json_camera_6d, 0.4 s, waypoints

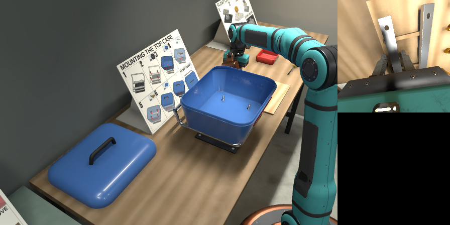R 316 -176 1482, 0 80 60, 84 32 -43, 39. Camera 786, 0 -80 -60
{"arm": {"position": [0.316, -0.176, 1.482], "rotation": [0.538, -0.504, 0.675, 0.843, 0.318, -0.435], "gripper": 0.039}}

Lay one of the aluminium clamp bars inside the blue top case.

{"arm": {"position": [0.316, -0.166, 1.490], "rotation": [0.538, -0.504, 0.675, 0.843, 0.322, -0.431], "gripper": 0.039}}
